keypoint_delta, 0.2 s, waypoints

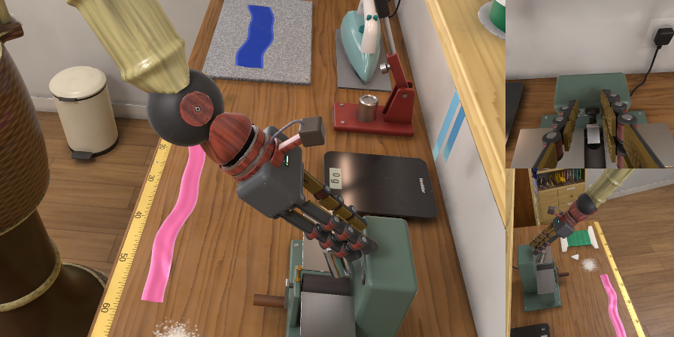R 142 497 396, 75 66 -7, -10 1 -99, 31. Camera 720, 1 70 72, 100 -2 0

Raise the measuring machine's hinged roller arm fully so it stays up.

R482486501503499540495500460
